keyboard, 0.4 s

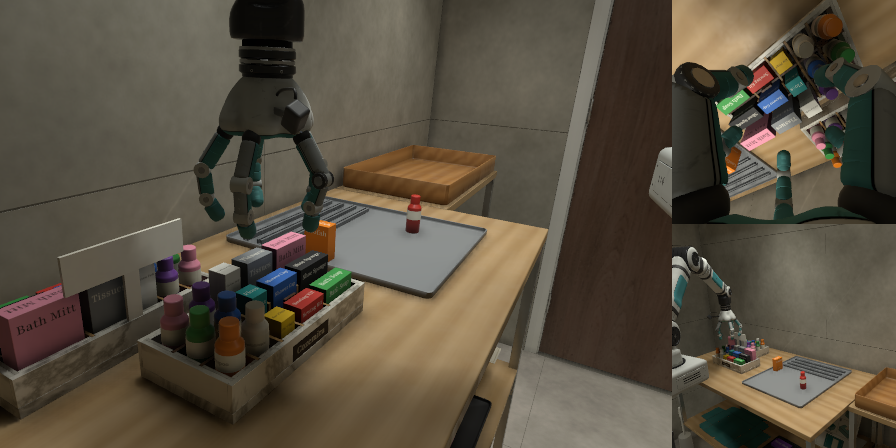R -72 165 525, 0 100 0, -85 0 52, 100, tips 0 -59 147, 55 -18 147, 34 46 147, -34 47 147, -55 -18 147. Base. Camera 354, 1 32 95, 100 -5 0

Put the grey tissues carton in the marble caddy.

> z34 thumb 0 -12 0 index 13 -4 0 middle 8 11 0 ring -8 11 0 little -13 -4 0
